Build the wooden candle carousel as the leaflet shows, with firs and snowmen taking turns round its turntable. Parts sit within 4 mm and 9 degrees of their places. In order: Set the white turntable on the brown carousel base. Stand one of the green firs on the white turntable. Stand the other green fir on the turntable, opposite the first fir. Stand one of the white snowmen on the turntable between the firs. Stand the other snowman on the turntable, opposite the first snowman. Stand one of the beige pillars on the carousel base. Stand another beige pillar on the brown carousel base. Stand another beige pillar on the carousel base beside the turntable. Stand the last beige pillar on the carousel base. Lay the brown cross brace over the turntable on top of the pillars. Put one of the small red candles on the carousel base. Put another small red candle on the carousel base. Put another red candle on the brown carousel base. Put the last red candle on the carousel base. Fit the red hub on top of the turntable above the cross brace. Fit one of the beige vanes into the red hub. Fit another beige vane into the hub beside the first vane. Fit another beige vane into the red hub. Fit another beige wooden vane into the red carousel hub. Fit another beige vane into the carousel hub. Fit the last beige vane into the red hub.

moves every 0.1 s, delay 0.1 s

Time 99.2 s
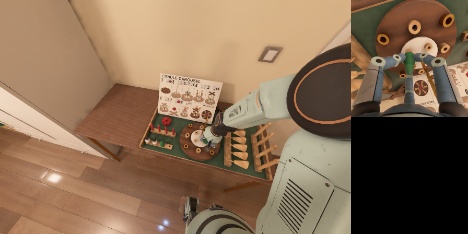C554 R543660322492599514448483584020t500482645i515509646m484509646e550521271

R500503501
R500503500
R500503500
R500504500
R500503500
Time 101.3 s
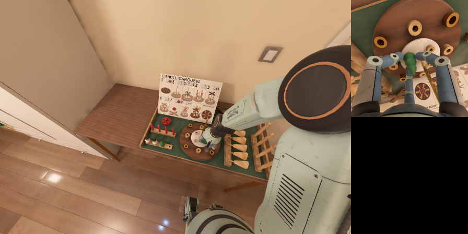C554 R543664322491599514450483585034t500475646i522513646m478512646e550524275

Rt500499500i501501500
Rt500499500m500501500
Rt500499500
R500499500t500499500
R500494500t500500501
R500487499t500498500i502501500m498501500
R499478499500501500500t500498500
R496471498499503500500t500498500
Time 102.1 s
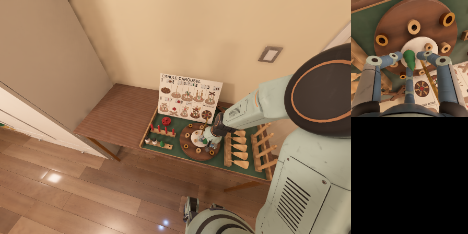C554 R542660322491599515450483585037t500473646i523513646m477513646e550522272

R486470491497511500500
R473474485495520500500
R460485486493524499500
R452496493492524498500
R447503501492524499500
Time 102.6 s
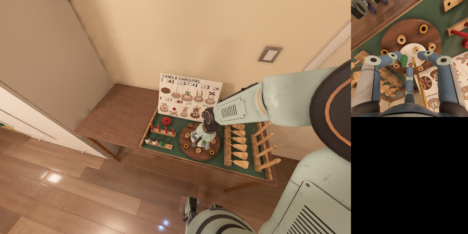C554 R529647317496600508477491597040t500472646i524514646m476514646e545515261

R446506506494523500500
R445508508496524500500
R446508509498524500500
R445509508499524501500
R446509508499524501500
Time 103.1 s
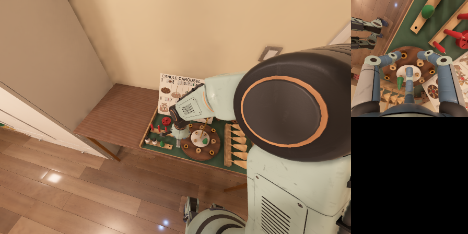C554 R499651320500600501522499598040t500472646i524514646m476514646e531522269

R450510508500522501500
R455511508500520501500
R467511506500515501500
R480511503500509501500
R491512501500504501500
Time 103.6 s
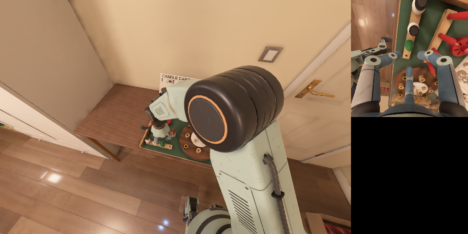C554 R476657324501600500555500584040t500472646i524514646m476514646e515533276

R498513500
R500508501
hold
hold
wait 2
R501506499
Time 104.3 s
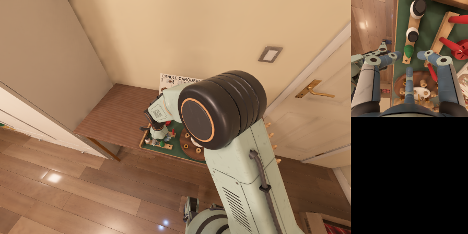C554 R475660324500600500556500583040t500472646i524514646m476514646e514535278

R502513498
R502523499
R501530500
R500526500
R500517500t500504500i496498500m504498500
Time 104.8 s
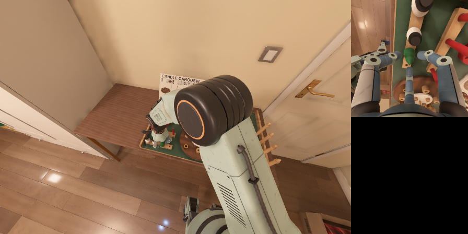C554 R476670323500600500556500583040t500472646i524514646m476514646e511540281

R500509500
Rt500504500i496498500
R500501500t500504500i496498500m504498500
Rt500504500i496498500m504498500
Rt500504500i496498500m504498500
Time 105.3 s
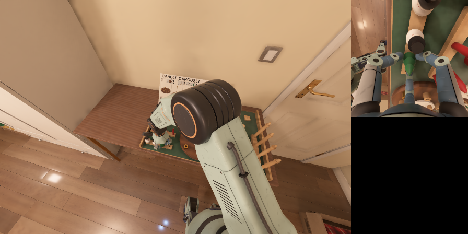C554 R476675323500600500556500583031t500477646i520512646m480512646e510543283

Rt500504500i496497500m504498500
Rt500501499i499499499m501499499
Rt500504498i495497497m505497497
Rt500505497i493496496m507496496
Rt500505498m506496497
R500499500
R500494500m505497498
R501486500i495497498
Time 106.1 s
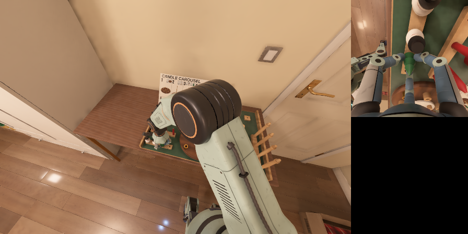C554 R476674323500600500556500583022t500481645i516510645m484509645e510543283

R508476501496499497500t500504499i494497498m506497498
R519469502492497495500t500505498i493496497m507496497
R534469506492495495500t500506498i492495497m508496497
R547476510493493496500i491495496m509495496
R555483516494494497500
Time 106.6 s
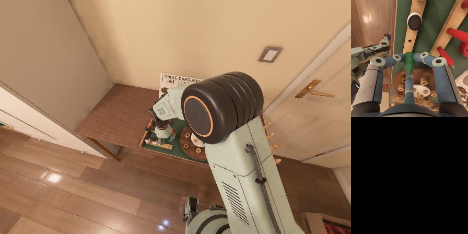C554 R484661324505600492552504585021t500481646i516509645m484509645e516536281

R557489520496497497500t500506497
R557493523m509496496
R556495523499500498500
R553497522
R548500520499500499500
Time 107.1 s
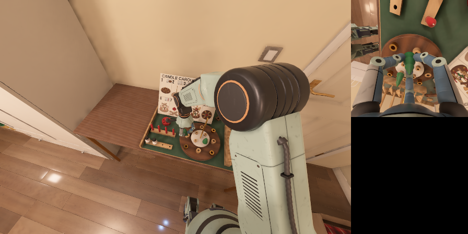C554 R517655336509599486547508588020t500481645i516509646m485509646e534535285

R535504516499501499500
R521507510
R510510505
R503512501
R500508500
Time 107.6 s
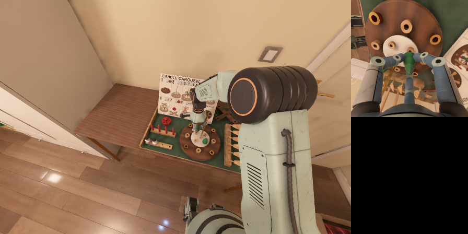C554 R531659342509598485548509587020t500481645i516509646m485509646e539539289

hold
hold
hold
hold
R500502499
R500503499
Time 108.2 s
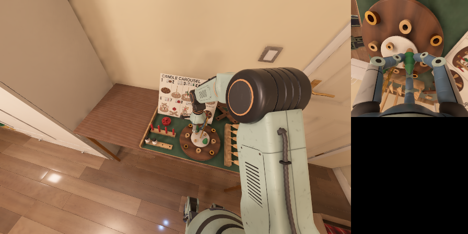C554 R531660342510598485548509587020t500481645i516509646m485509646e539539289

R500503500
R500503500
R500503500
R500503500
R500503500
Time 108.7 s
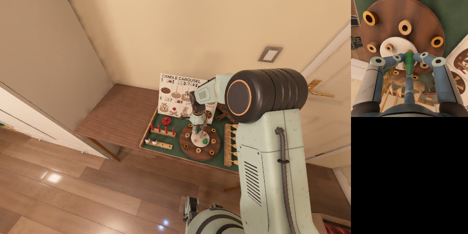C554 R531662342510598485548509587020t500481645i516509646m485509646e538540290

R500503500
hold
hold
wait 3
R500502500500501500500
R501504500500502500500t500505498i493496497m507497497
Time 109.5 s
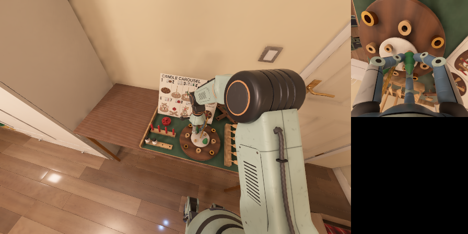C554 R531663342510598485548509587020t500481645i516509646m485509646e538540290

R501504501t500502499i498499499m502499499
Rt500499500i501501500m499501500
Rt500497500i503502500m497502500
Rt500496500i504502500m496502500
hold
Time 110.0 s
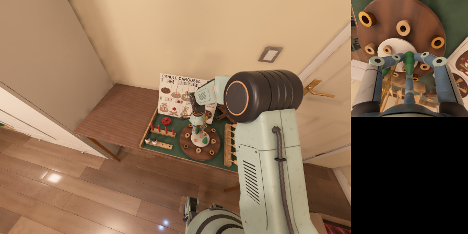C554 R531664342509598485550509586026t500478645i518511646m482510646e538541291

Rt500498500i502501500
Ri502501500m498501500
Rt500498501
Ri502501501m498501501
Rt500498501m498501501
hold
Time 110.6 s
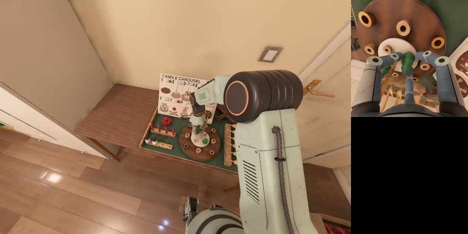C554 R531664342509598485550509586034t500475646i522513647m478512647e538541291

hold
R500494500
R500486500t500496500i503502500m497502500
R499477500
R497471499500501501500t500497500
R488471498498504502500
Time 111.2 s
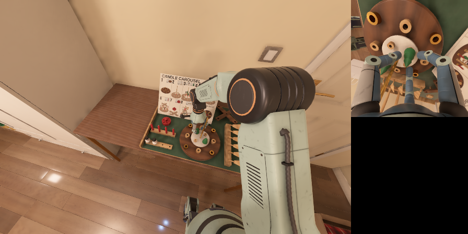C554 R530655342509598485550509586041t500471647i524514647m475514647e539536287

R476477495495507503500
R462489493496509502500
R451499490498509501500
R446504488499509500500
R445504488499509499500
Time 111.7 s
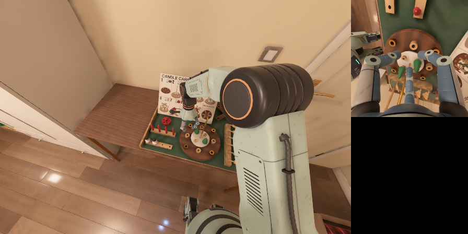C554 R512649338504598479561514578042t500471647i525515647m475514647e533535285

R444505488499509499500
R443507488500510499500
R444507488500510499500
R445507488500509499500
R449508489500508499500
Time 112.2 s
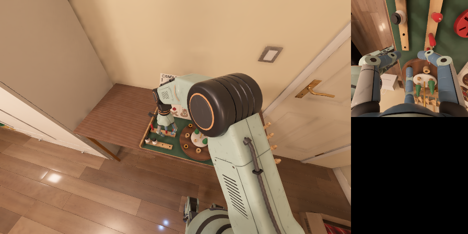C554 R481652331503597478575512565042t500471647i525515647m475514647e518540285

R455509490500507500500
R468510493500505500500
R481511496500503500500
R492512498
R498511500
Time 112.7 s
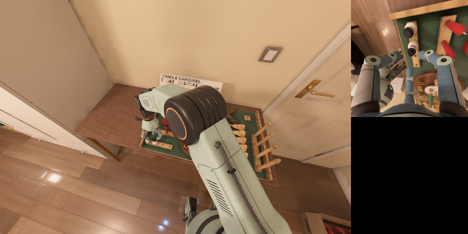C554 R463658327503597477581511558042t500471647i525515647m475514647e506548285

R500508500
hold
hold
hold
hold
R501505499
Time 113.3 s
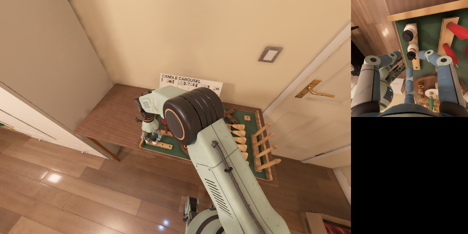C554 R463661327503597477581511558042t500471647i525515647m475514647e506550286

R502513499
R501523499
R500529500
R500525500
R500517500t500505500i495497500m505497500
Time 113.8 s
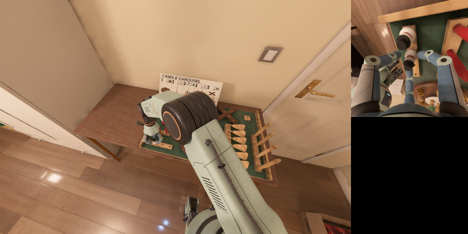C554 R463672327503597477581511558042t500471647i525515647m475514647e504556288

R500508500
R500504499t500505500
Rt500505500i495497500m505497500
Rt500505500i495497500m505497500
Rt500505500i495497500m505497500
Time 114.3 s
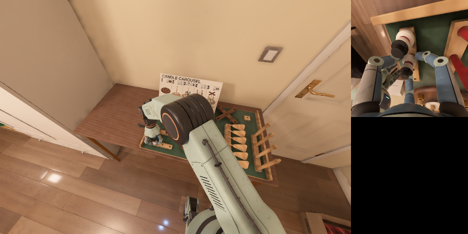C554 R463674327503597477581511558029t500478647i519511647m480511647e503557289

Rt500502499i497498498m503498498
Rt500505498i492496496m508496496
Rt500508496i488493494m512493494
Rt500509496m512493494
hold
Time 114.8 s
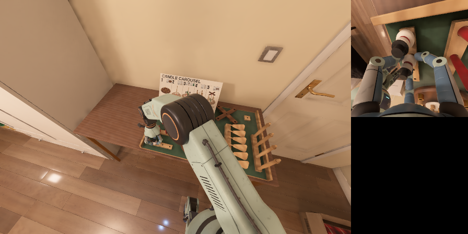C554 R463674327503597477581511558026t500479647i518510647m481511647e503557289

R500499501
R500493501
R502487500500501500500
R508481501501504500500
R516476502501507500500
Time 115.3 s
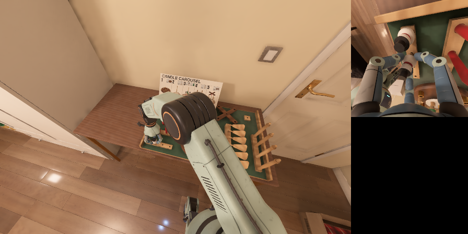C554 R464671327502597477582511557025t500479646i518510647m482511646e504555288

R529472504500511499500
R541469507500515499500
R548471511500517499500
R551475514500517499500
R552481519500517500500
